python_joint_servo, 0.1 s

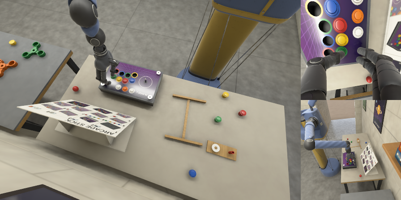R joints 93 73 -112 104 -65 -8 122, 669 -581 92, 12 -1 -99, 99 -3 12, 34, tips 0 -29 176, 15 28 178, -15 28 178. Torso joints 816. Base. Camera 971 -183 765, -36 -17 -92, -40 92 -1
arm.servo_j([1.616, 1.272, -1.960, 1.812, -1.129, -0.141, 2.121])
arm.gripper.move(0.034)
arm.move_thumb(0.000, -0.029, 0.176)
arm.move_index(0.015, 0.028, 0.178)
arm.move_middle(-0.015, 0.028, 0.178)
torso.move(0.816)
base.move(0.000, 0.000, 0.000)

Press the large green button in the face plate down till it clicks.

arm.servo_j([1.612, 1.277, -1.960, 1.816, -1.116, -0.148, 2.120])
arm.gripper.move(0.037)
arm.move_thumb(0.000, -0.031, 0.177)
arm.move_middle(-0.015, 0.029, 0.178)
